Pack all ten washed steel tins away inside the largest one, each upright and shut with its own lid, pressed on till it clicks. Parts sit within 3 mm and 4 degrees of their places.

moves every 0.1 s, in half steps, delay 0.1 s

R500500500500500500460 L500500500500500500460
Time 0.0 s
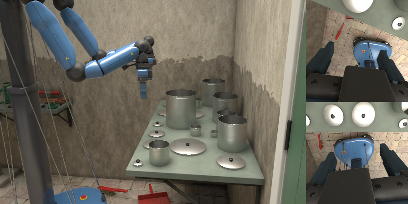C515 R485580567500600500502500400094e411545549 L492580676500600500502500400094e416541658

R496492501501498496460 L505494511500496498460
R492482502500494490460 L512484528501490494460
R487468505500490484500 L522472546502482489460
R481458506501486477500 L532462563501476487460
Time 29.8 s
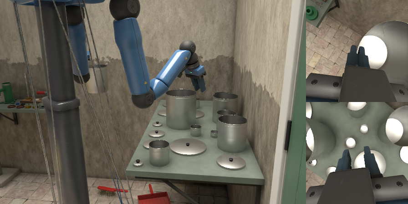C515 R557577574532592524560500420030e486570521 L374567722489585552598500521005e394563627

B498498506
B499499504
B499499504
hold
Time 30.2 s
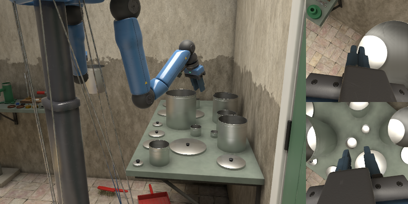C515 R556577575532592525562500421030e486570521 L370567720488585552597500523005e392563626

L500498500 B500500502
hold
hold
hold
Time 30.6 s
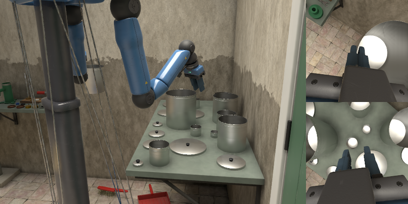C515 R556577576531592525562500422030e486570521 L369567719488585552597500523005e391563625

hold
L514494499502502498500
L529492500502506498500
L548490502500512498500
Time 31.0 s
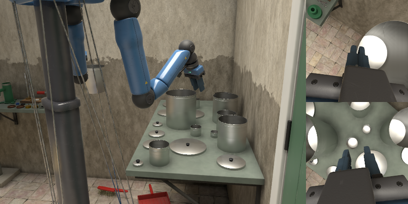C515 R556577576531592525562500422030e486570521 L371567720489585552598499522005e392563625

L562488505500516498500
L583484504502520498500
L599482503502522498500
L606480499502524498500
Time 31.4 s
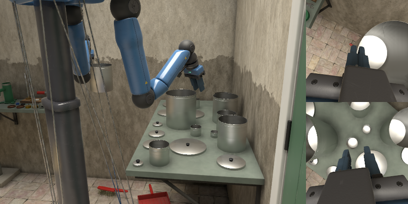C515 R556577576531592525562500422030e486570521 L384565721494585553599500511005e395563626

L610478496502526498500
L611480494502528498500
L611480492502528498500
L608478489502528498500
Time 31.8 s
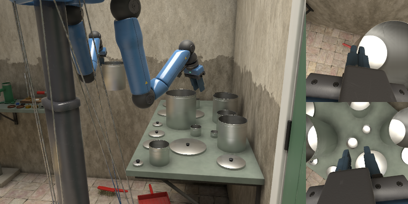C515 R556577576531592525562500422030e486570521 L408561720505585553600500492005e402563628

L609478482500528498500
L610478478500528498500
L607478477502528498500
L606478471502528498500
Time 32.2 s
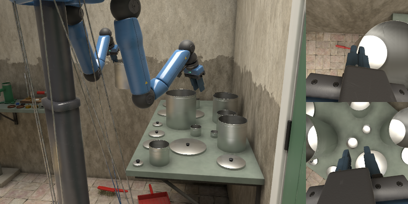C515 R556577576531592525562500422030e486570521 L432557717516585551596500471005e409561629

L605480467500528498500
L604480463500528498500
L604478461500528498500
L601478455500528498500
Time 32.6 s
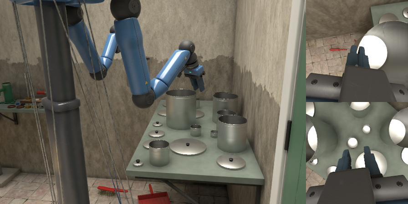C515 R556577576531592525562500422030e486570521 L459553709527585546586501449005e418560630

L598478452499528496500
L597478448499528496500
L596480444500528498500
L593480441500528498500
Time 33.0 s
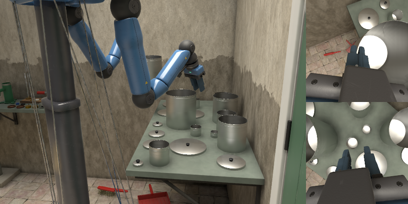C515 R556577576531592525562500422030e486570521 L481549698536584539573500432005e427557630

L591478437500526498500
L588478434500526498500
L585480430500526498500
L582482427498526498500
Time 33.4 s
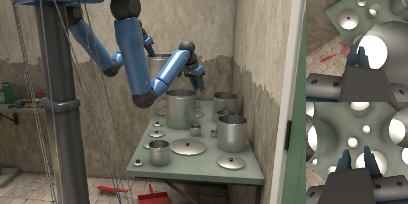C515 R556577576531592525562500422030e486570521 L501545684543584531557501418004e436555627

L582480425498526498500
L577482422500526498500
L574484418500526498500
L570488419498524498500
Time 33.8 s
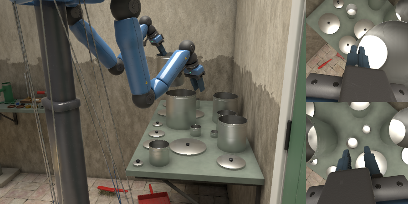C515 R556577576531592525562500422030e486570521 L517542669548584524542501409004e445551623

L565494422498522498500
L554502431498520498500
L541508444498516498500
L525514464500510498500
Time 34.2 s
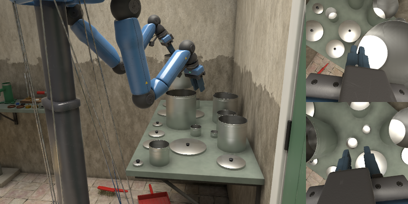C515 R556577576531592525562500422030e486570521 L531541652551585515526501404004e452549617

L512518479498506498500
L504512491
hold
hold
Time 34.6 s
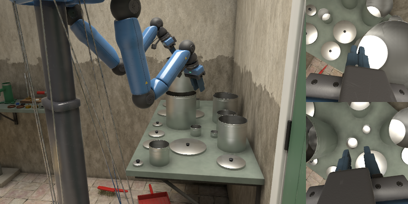C515 R556577576531592525562500422030e486570521 L535545647552584512521500402004e452550615

L498496498498500500500
hold
L500496500
hold
R498498500500500500489 L498500498
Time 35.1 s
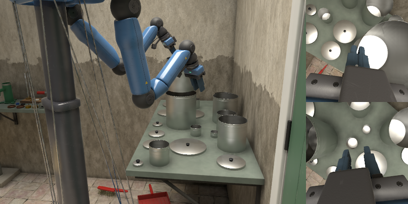C515 R556577576531592525562500422030e486570521 L535545647552585512521501402004e452550615

L498516498494500501500
L500532498493500504500
R500500498 L500544500494500501500
R498500500 L498552500
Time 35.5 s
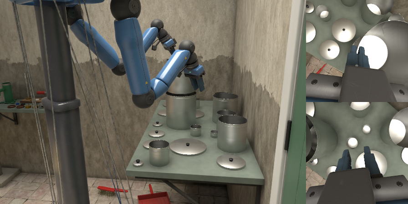C515 R556577576531592525562500422025e487570521 L535549647550586510521498402004e451551615

R493500514502506498500 L498564498
R486498532503514495500 L498574498498500500500
R478498550503522495500 L498578498
R473498565505528493500 L498578498
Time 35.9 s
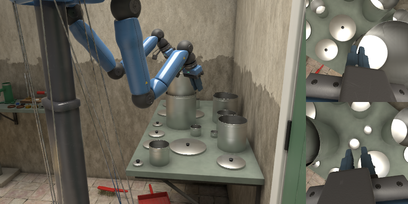C515 R555577580534591524558500419019e486570522 L535563647551586509522498402004e445556612

R471498572504530491500 L498570500
R469498572504530491500 L498562500
R471498572504530491500 L498552498
R471498566504528491500 L497546497
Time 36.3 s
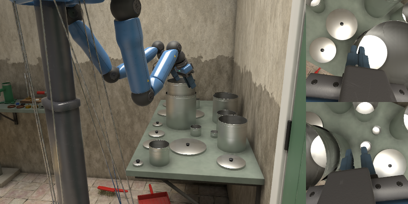C515 R548577595544588518538499408019e485569528 L535580647551586509522498402005e439560609

R478498550503522493500 L500534498
R485498534503514495500 L498526498
R491500516 L498514498
hold
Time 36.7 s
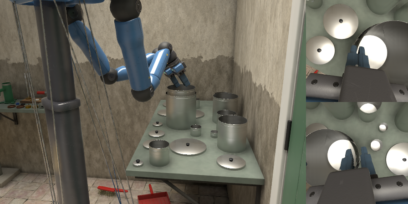C515 R544577607552585511522500402019e485567536 L535589647550586509521498402005e437561608

R500498498500500500500
hold
hold
hold
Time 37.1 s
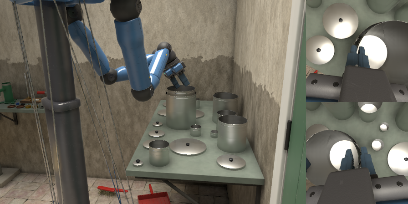C515 R544577607552585511521500402019e485567537 L535590647550586509521498402005e437561608

hold
L500494498
hold
hold
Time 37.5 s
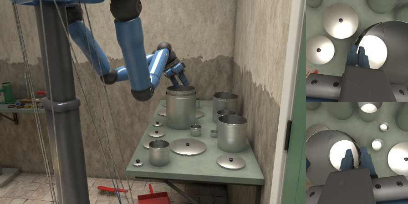C515 R544577607552585511521500402019e485567537 L535589647550586509521498402005e437561608

hold
R498516500498500500500
R498532502 L498498498
R500540502498502500500
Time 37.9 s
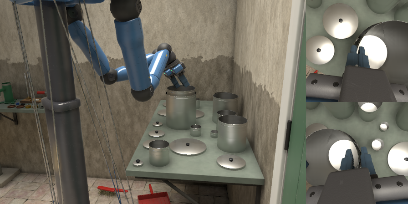C515 R543578607552585511521499402019e485567537 L535589647550586509521498402005e437561608

R500540500
R498536498
R498528498
R500514492 L498498502
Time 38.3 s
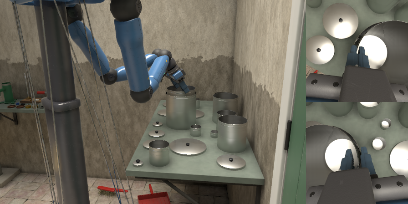C515 R543588607552585509521498402019e484568534 L535589647550586509521498402005e437561608

R502502483 L497498507
R503498485 L497498507502500498500
R502500489 L496498509510500498510
R502502489 L495500513510498498507
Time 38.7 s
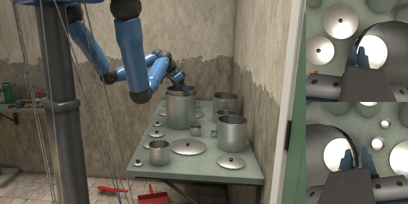C515 R544589606552585511521499402022e483568532 L535590647551585509521499402004e436562608

R502504489 L495502515504498499515
R502504489498502500506 L494502518
L494502520
R502500491
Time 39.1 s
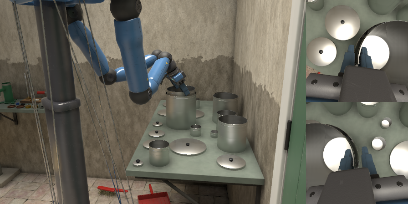C515 R544589606551585511522500402022e483568531 L535590648552585511520500402015e436562607

hold
hold
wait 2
R503516493496502501500 L496516509503498503500
R501534494497502503500 L496532509501498504500
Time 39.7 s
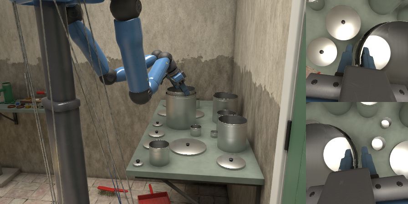C515 R544590606551585511522500402021e483568531 L535590649552585511520501402022e436562608

R500540492497502503500 L496538509501498504500
R502536491 L495536507
R502524491 L495526507
R500514492 L495516507
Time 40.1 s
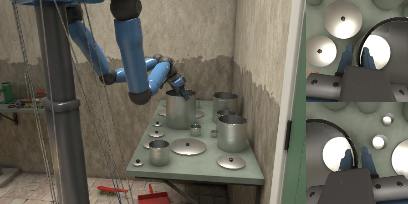C515 R544597606550586510522499402021e483569530 L535598649550586511521501402022e435562607

R501506494 L497506505
R499504496 L496502501
R500502498 L496502499
R498500502 L498502498
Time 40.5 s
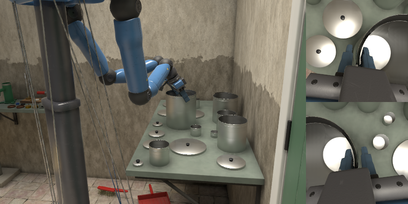C515 R544599606550586510521499402020e482569530 L535600649550586511521501402021e435562607

R499500504 L499500496
R499496504 L501496494
R499478504 L501478494
R500454502 L499454496
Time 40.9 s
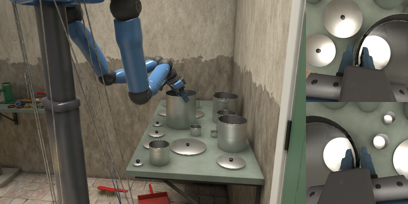C515 R543599607550586509521498402019e483569531 L535600648549586512521502402019e435563606

R500428500 L500426498
R502412500500500500511 L496410499
R513416503 L481418496498496502500
R530432506 L464436494498494502500
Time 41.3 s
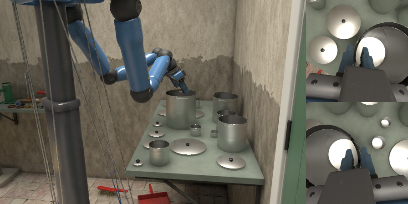C515 R544585607550586509521498402019e485567535 L534585648549586512521502402019e437561608

R557460510 L438464487497488505500
R579486515 L412488482497484507500
R592504517 L399502479495482507500
R598512517502498498500 L397504478495480507500
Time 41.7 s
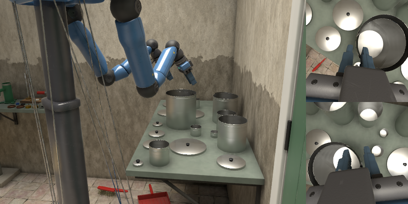C515 R555576609550586509521498402030e492563543 L521576645546588515530501404019e432564605

R600518517 L397504478496480509500
R598520517503500497500 L401506479496480509500
R600520517 L423504484495484507500
R600520519 L448504489497490505500
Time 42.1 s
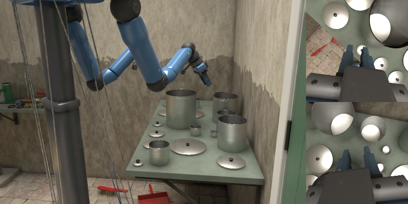C515 R577579613550586510521499402030e502558548 L499576641539590519543500410019e418569599

R600520519 L472504496
R598522519502500498500 L492502500
R592530517
R579538515
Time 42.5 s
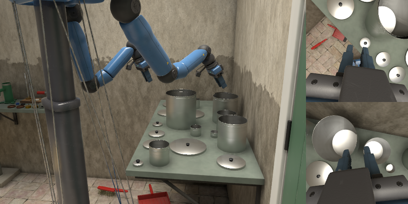C515 R597583616551586510521499402030e515549554 L492577639536591519547500412019e414570597

R551542509
R524538505
R506522501
R500506500
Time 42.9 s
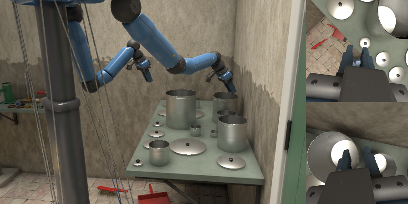C515 R612592619551585510521499402030e523540558 L492577639536591519547500412019e414570597

R498502500502498500500
hold
hold
hold
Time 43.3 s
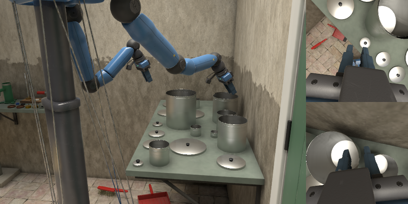C515 R612593619551585512522500402030e523541558 L492577639536591519547500412019e414570597

hold
R498516502
R500534502
R500542502
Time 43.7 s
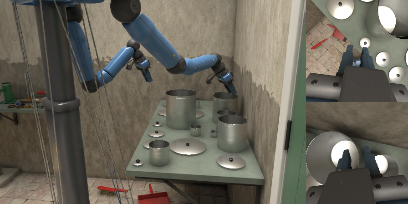C515 R612595619551585512522500402030e524540558 L492577639536591519547500412019e414570597

R500540502
R498534500
R498526500
R500514500
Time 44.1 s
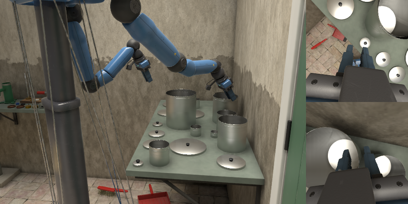C515 R612604620551585511522500402030e525539559 L492577639536591519547500412019e414570597

hold
R500500498
R498500498500500500470
hold
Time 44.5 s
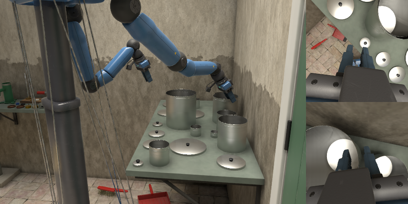C515 R612606620552585512522500402030e525538559 L492577639536591519547500412019e414570597

hold
hold
hold
hold
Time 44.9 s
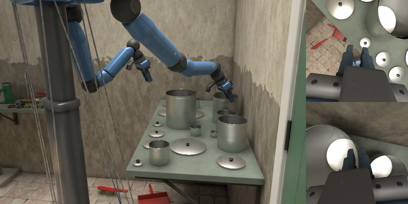C515 R612606620552585512522500402005e525538559 L492577639536591519547500412019e414570597

hold
hold
R502486500
R500468500
R498446502
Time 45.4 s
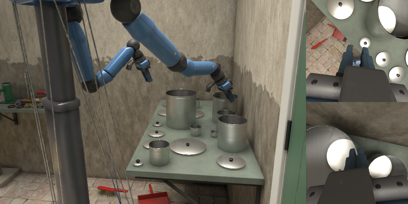C515 R612605620551585511522499402004e525538559 L492577639536591519547500412019e414570597

R494428501502498500500
R490408500502496500500
R485396497502492498500
R479390498502488498500
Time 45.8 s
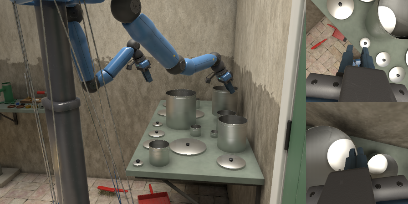C515 R611590620551585512524499403004e523541557 L492577639536591519547500412019e414570597

R473392498502484500500
R465394499502480500500
R456398497502474500500
R445410500502468500500
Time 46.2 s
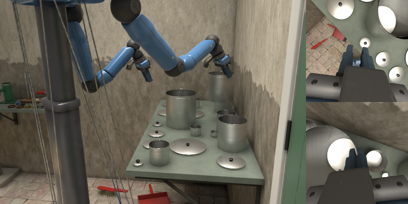C515 R605567619549585518536500407004e521543556 L492577639536591519547500412019e414570597

R436422500502466500500
R433438502502464500500
R431452503502462500500
R429466505502462500500
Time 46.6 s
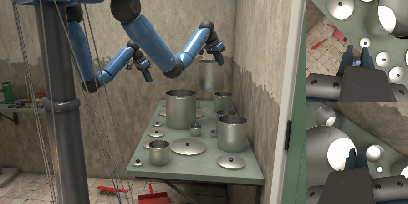C515 R591550619543585531559500419004e519546555 L492577639536591519547500412019e414570597

R428476506500462500500
R426482508500462500500
R426488508502462500500
R426494508502464502500
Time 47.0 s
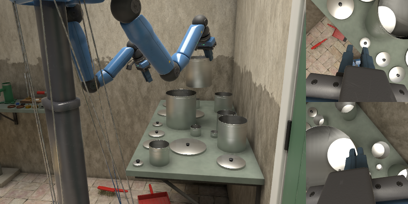C515 R578545620534585540577499436004e516549554 L492577639536591519547500412019e414570597

R426500508502464502500
R434510508500468502500
R448518507500476502500
R466522503502484502500
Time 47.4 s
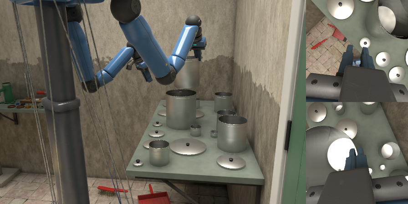C515 R562545622522585548592500460004e511552552 L492577639536591519547500412019e414570597

R480524502502490500500
R490516500
R498504498500500502500
hold
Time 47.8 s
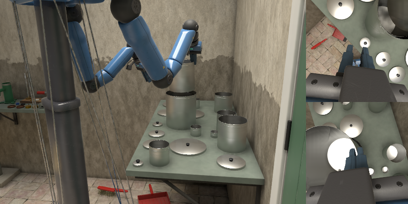C515 R556550623517585551595499470004e508555550 L492577639536591519547500412019e414570597

R500496500
R498496500500500502500
hold
R498506500500500502500 L503500497500496500507
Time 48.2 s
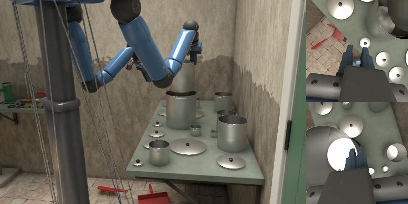C515 R556550623516585550595500469004e508555550 L492577639536591519547500412019e414570597

R496522501499500504500 L514498497502488498500
R496538501497500507500 L523498495503480497500
R498546498 L533498493503474495500
R500550498 L541498493503468495500
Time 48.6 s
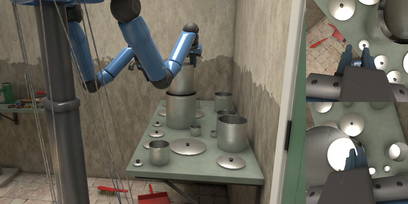C515 R555554623515586549595501469004e507556548 L494577639535591522553500415023e415570597

R498558498 L543498493503466495500
R498562498 L543498493505466495500
R498568498 L541498491505466495500
R498566498 L543498491505466497500
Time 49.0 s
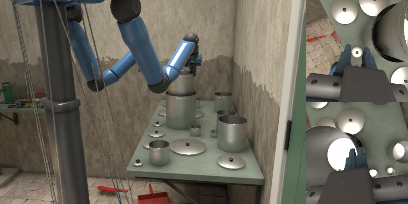C515 R555568623514586549595502469004e502560543 L504577637531589534574500433026e422568597

R498558498 L543498493505466497500
R500548500 L541498493505466497500
R500542498 L541498491505468497500
R500536498 L535498492505474497500
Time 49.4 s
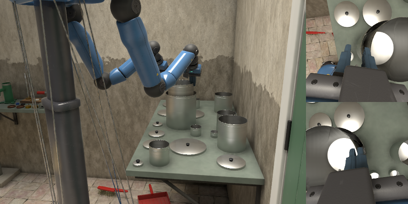C515 R555582623514586549595502469004e498563539 L514577636523586545589500455026e432565596

R498530498 L523498495503480497500
R498518498 L514498497502488500500
hold
R498498500
